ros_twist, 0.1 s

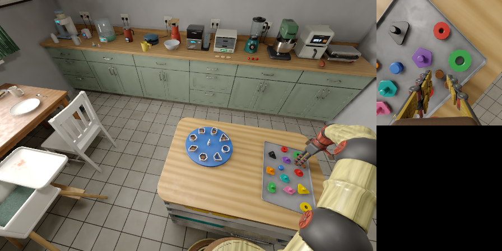R 726 -284 60, 0 1 -100, 71 -71 0, 35. Base. Camera 55 214 916, 62 22 -75, 33 -94 0

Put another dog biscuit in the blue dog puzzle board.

twist: {linear: {x: -0.004, y: 0.000, z: -0.089}, angular: {x: 0.00, y: 0.00, z: 0.00}}
gripper: {position: 0.035}
cmd_vel: {linear: {x: 0.000, y: 0.000}, angular: {z: 0.00}}
